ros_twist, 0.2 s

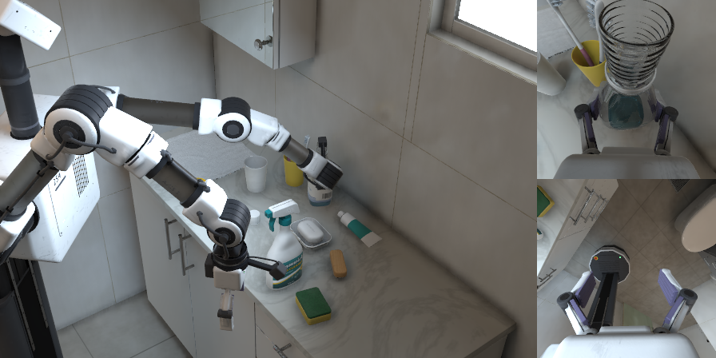R 563 -248 330, 0 0 -100, 0 -100 0, 96. L 655 559 104, -16 82 -55, 98 19 0, 70. Camera 801 -1183 1346, -14 80 -59, 99 17 0

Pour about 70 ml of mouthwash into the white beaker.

right_twist: {linear: {x: 0.000, y: 0.000, z: 0.000}, angular: {x: 0.00, y: 0.00, z: 0.00}}
right_gripper: {position: 0.096}
left_twist: {linear: {x: 0.002, y: -0.001, z: 0.052}, angular: {x: 0.00, y: 0.00, z: 0.00}}
left_gripper: {position: 0.058}
